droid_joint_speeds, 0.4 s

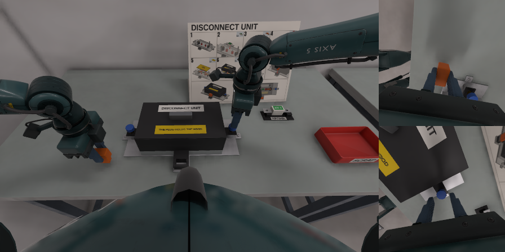R joints 112 33 -122 104 -75 68 167, 448 -145 87, 0 0 -100, 97 -24 0, 38. L joints 118 63 -132 130 -91 69 -26, 339 256 58, 0 -1 -100, 100 2 0, 25. Torso joints 402. Base. Head 0 50. Camera 106 0 459, 64 0 -77, 0 -100 0

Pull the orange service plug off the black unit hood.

[-0.02, 0.02, 0.04, 0.00, -0.01, 0.04, 0.00, 0.65, -0.32, 0.14, 0.19, -0.05, -0.18, 0.04, -0.08, 0.85, -0.005, 0.000, 0.000, 0.000, 0.00, 0.00]
